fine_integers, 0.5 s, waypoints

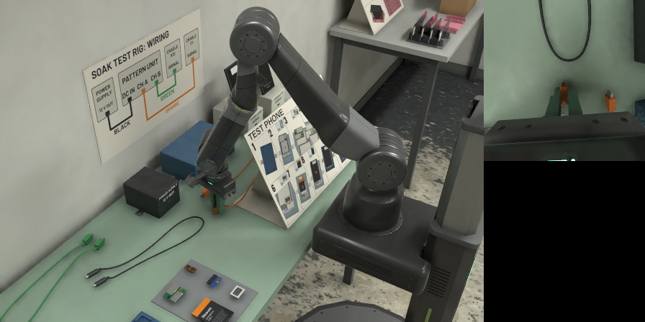R 474 111 19, 0 0 -100, 98 -21 0, 11. Base. Camera -215 1075 1074, 43 -68 -60, -85 -53 -1
47355,11122,1908,24482,19682,-93,1075,0,0,0

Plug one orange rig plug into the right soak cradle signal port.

47631,11056,3770,24625,19797,-239,2175,-7,7,1
